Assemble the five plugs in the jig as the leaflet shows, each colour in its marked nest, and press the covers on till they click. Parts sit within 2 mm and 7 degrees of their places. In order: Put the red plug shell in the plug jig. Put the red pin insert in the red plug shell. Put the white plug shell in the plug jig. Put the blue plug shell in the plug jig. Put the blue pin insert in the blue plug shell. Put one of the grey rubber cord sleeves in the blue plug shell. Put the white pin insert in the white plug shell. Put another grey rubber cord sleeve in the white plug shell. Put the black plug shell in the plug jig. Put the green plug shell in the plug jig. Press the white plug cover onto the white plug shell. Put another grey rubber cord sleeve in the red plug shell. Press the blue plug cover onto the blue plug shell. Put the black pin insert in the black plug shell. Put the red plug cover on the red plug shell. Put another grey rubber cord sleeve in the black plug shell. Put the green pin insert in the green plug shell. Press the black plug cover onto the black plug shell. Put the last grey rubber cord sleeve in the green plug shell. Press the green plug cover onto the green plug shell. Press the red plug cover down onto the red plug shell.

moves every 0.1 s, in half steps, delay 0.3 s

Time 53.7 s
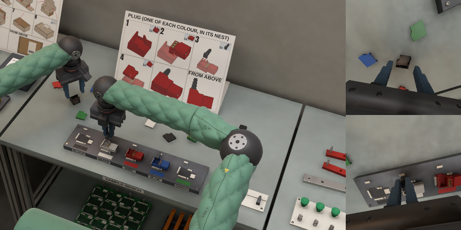C546 R462865576500600500593500464010e561791499 L426868628500600500415500447049e331827546

R498498496
R497500495500498500500
R498504496
R500506497
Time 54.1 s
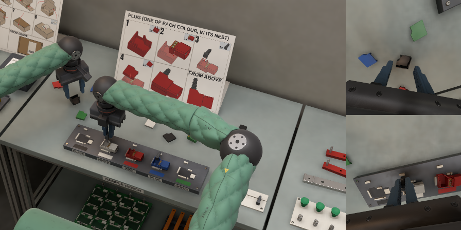C546 R461866576500600500593500464010e561791499 L426868628500600500415500447049e331827546

R500508497
R500508497
R501506499
R503506500
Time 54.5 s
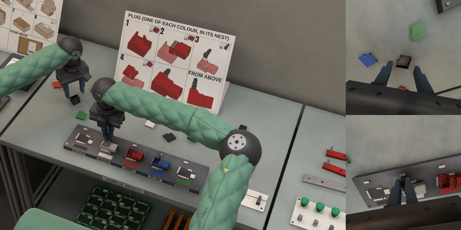C546 R461867576500600500594500465010e560792499 L426868628500600500415500447049e331827546

R501506499
R501506499
R500504497
R500502497
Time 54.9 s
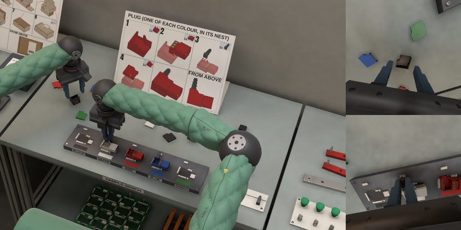C546 R461869576500600499594500465010e560793500 L426868628500600500415500447049e331827546

hold
hold
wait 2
R500498497
hold
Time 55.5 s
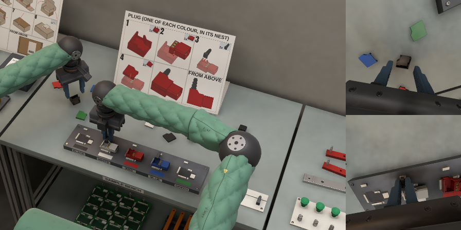C546 R461871576500600500594500465010e560794500 L426868628500600500415500447049e331827546

hold
R500498497500500500514 L501512499
R500498497500500500509 L501526499
L501532499
L501526499500498500474e509512505
L503516497
hold
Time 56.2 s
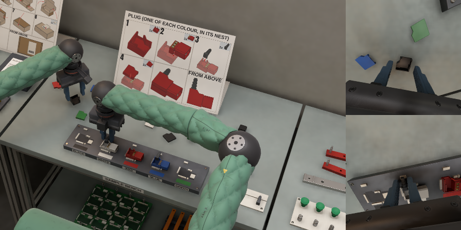C546 R461871576500600499594500465020e560794500 L426872628500600500415500447049e331829546

hold
R501494499
R500482497
R503464497e492492501
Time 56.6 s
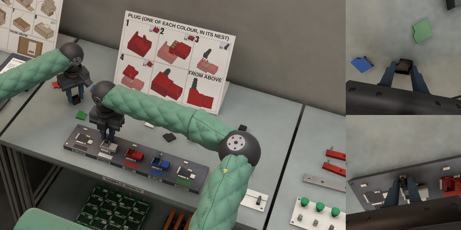C546 R461871576500600499594500465019e560794500 L426875628500600500416500446035e331829546

R515442495500492500500e501482493 L500498497
R532426491500484500500e516482485 L500496497
R566434486500472500500e545494476 L500484497
R595452480500462500500e569506467 L504470493
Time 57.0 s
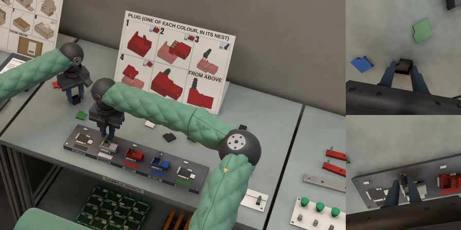C546 R461866576500600500594500465019e560793500 L426875628500600499416499446035e331829546

R615474476500458500500e583516461 L508454470501492499500
R618486476500456500529e584524459 L512446444500482500500
R615494476500456500500e581530460 L515446420500474500500
R615498476500456500500e578532457 L521452404500468500500
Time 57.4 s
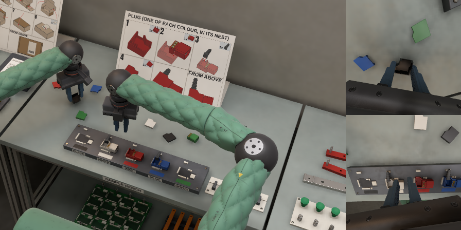C546 R476855573500600500599500487019e570788493 L426872627500600500416500445035e331829546

R619502477500458500500e576534453 L525458394500464500500
R619500477499458499500e572534452 L527466391497462500500
R618500476499458499500e568532450 L531484389497462500500
R620500476500456500500e566532446 L534498389497464500500
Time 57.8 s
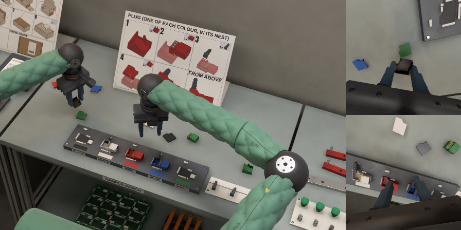C546 R500854568500600500598500519048e590792481 L430862610500600501429501430035e325825542

R618500476500456500500e560530447 L529514403499468499500
R616500477499456499500e555530447 L525522418499472499500
R619500477499456499500e553530446 L518528441499482501500
R616500477501458499500e549528445 L511528467499492501500
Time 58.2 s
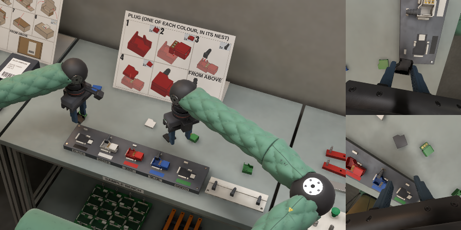C546 R525855563499600500588500548048e606797468 L435860588500600500450500414035e321824539

R619500477501458499500e548530443 L506522484
R618504476500456500500e542532446 L502514491
R618508476500456500500e539530447
R612518476500458500500
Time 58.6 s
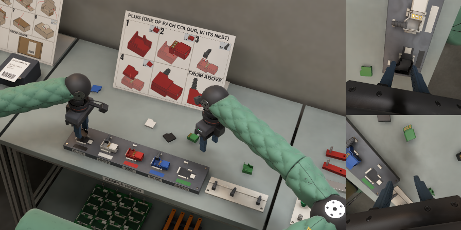C546 R550855558500600500568500573048e618802454 L438866578500600500460500408035e319825539

R596534478500462500500
R576548484500468500500
R545546492501478499500 L500498500
R518538495e502518504
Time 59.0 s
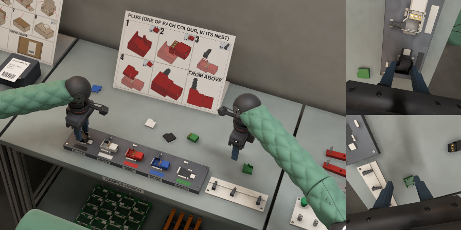C546 R573858553499600500542500591048e627807440 L438867577500600500460500408035e319826538

R503520497500496497500
hold
R499498499500500500500
hold
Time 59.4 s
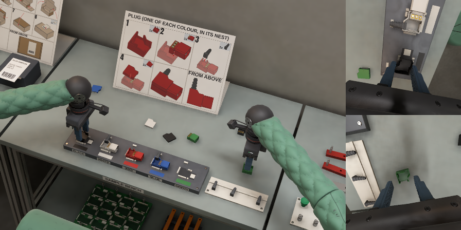C546 R582868551500600500530500595048e631814434 L439867577500600500460500408035e319826538

hold
hold
L499498499
R500496497
hold
